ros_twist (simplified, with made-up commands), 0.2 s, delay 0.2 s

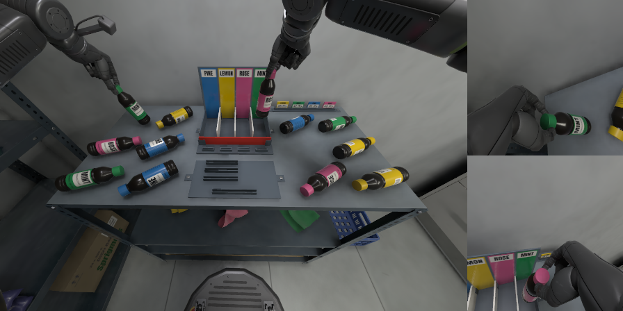R 627 -94 1116, 21 30 -93, 82 -58 0, 13, tips 15 27 124, 16 65 125, 7 45 63, -10 43 56, -22 42 51. L 645 408 1057, 0 0 -100, -95 -31 0, 13, tips 15 -28 124, 15 -65 125, 6 -45 62, -10 -43 56, -22 -42 51. Base. Head 2 40. Camera 144 4 1288, 67 2 -74, 3 -100 0

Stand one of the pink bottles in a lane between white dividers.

right_twist: {linear: {x: 0.041, y: 0.106, z: 0.008}, angular: {x: 0.03, y: -0.07, z: -0.95}}
right_gripper: {position: 0.000}
right_thumb: {thumb_x: 0.000, thumb_y: 0.000, thumb_z: 0.000}
right_index: {index_x: 0.000, index_y: 0.000, index_z: 0.000}
right_middle: {middle_x: 0.000, middle_y: 0.000, middle_z: 0.000}
right_ring: {ring_x: 0.000, ring_y: 0.000, ring_z: 0.000}
right_little: {little_x: 0.000, little_y: 0.000, little_z: 0.000}
left_twist: {linear: {x: 0.000, y: 0.000, z: 0.000}, angular: {x: 0.00, y: 0.00, z: 0.00}}
left_gripper: {position: 0.000}
left_thumb: {thumb_x: 0.000, thumb_y: 0.000, thumb_z: 0.000}
left_index: {index_x: 0.000, index_y: 0.000, index_z: 0.000}
left_middle: {middle_x: 0.000, middle_y: 0.000, middle_z: 0.000}
left_ring: {ring_x: 0.000, ring_y: 0.000, ring_z: 0.000}
left_little: {little_x: 0.000, little_y: 0.000, little_z: 0.000}
cmd_vel: {linear: {x: 0.000, y: 0.000}, angular: {z: 0.00}}
head: {pan: 0.00, tilt: 0.00}
